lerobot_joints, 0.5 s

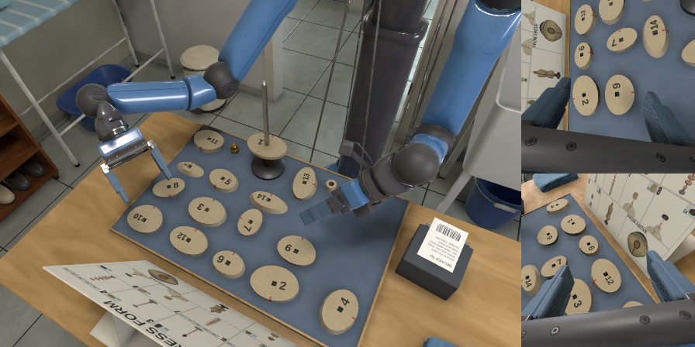R joints 30 37 74 60 -105 105, 643 -321 189, 35 76 -54, 91 -42 0, 93. L joints -5 11 119 38 -101 90, 516 39 164, 30 -64 -71, -83 20 -52, 91. Torso joints 653. Base. Camera 930 159 821, -53 -33 -78, -48 88 -5
{"right_j1.pos": 29.6, "right_j2.pos": 37.0, "right_j3.pos": 74.2, "right_j4.pos": 60.3, "right_j5.pos": -105.2, "right_j6.pos": 105.5, "right_grip.pos": 99, "left_j1.pos": -5.3, "left_j2.pos": 10.8, "left_j3.pos": 119.2, "left_j4.pos": 38.2, "left_j5.pos": -100.7, "left_j6.pos": 89.8, "left_grip.pos": 97, "t1.pos": 652.8, "forward.pos": 0.0, "left.pos": 0.0, "turn_left.pos": 0.0}

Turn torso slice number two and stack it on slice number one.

{"right_j1.pos": 29.6, "right_j2.pos": 37.0, "right_j3.pos": 74.2, "right_j4.pos": 60.3, "right_j5.pos": -105.2, "right_j6.pos": 105.5, "right_grip.pos": 99, "left_j1.pos": -10.7, "left_j2.pos": 23.3, "left_j3.pos": 96.7, "left_j4.pos": 24.9, "left_j5.pos": -101.0, "left_j6.pos": 39.2, "left_grip.pos": 97, "t1.pos": 652.8, "forward.pos": -0.2, "left.pos": -0.2, "turn_left.pos": 0.0}
